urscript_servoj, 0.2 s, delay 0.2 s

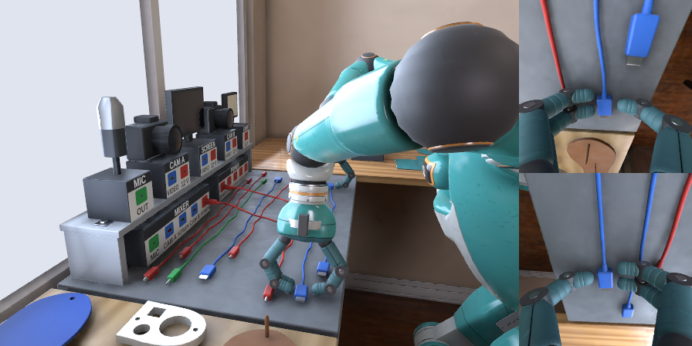R joints 124 78 -101 133 88 -80 72, 396 -238 2, 2 -19 -98, 99 14 -1, 29, tips 0 -24 130, 12 22 130, -12 22 131. L joints 116 93 -95 134 86 -81 68, 387 312 2, 1 19 -98, -100 -1 -1, 27, tips 0 23 129, 12 -22 130, -12 -20 130. Torso joints 358. Base. Camera 308 833 346, 26 -93 -27, -96 -27 -1
servoj([2.1601, 1.3668, -1.7576, 2.3174, 1.5404, -1.3920, 1.2496]) # right
rq_move(197) # right
set_thumb([0.000, -0.024, 0.130]) # right
set_index([0.012, 0.022, 0.130]) # right
set_middle([-0.012, 0.022, 0.131]) # right
servoj([2.0183, 1.6188, -1.6640, 2.3470, 1.4933, -1.4158, 1.1815]) # left
rq_move(199) # left
set_thumb([0.000, 0.023, 0.129]) # left
set_index([0.012, -0.022, 0.130]) # left
set_middle([-0.012, -0.020, 0.130]) # left
set_torso([0.358])
set_base([0.000, 0.000, 0.0000])

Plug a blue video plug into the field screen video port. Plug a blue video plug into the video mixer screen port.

servoj([2.1593, 1.3678, -1.7585, 2.3162, 1.5401, -1.3928, 1.2471]) # right
rq_move(220) # right
set_thumb([0.000, -0.018, 0.130]) # right
set_index([0.012, 0.017, 0.131]) # right
set_middle([-0.012, 0.016, 0.131]) # right
servoj([2.0142, 1.6155, -1.6612, 2.3293, 1.5129, -1.4199, 1.2227]) # left
rq_move(219) # left
set_thumb([0.000, 0.017, 0.129]) # left
set_index([0.012, -0.018, 0.130]) # left
set_middle([-0.012, -0.016, 0.130]) # left
set_base([0.000, 0.000, -0.0001])
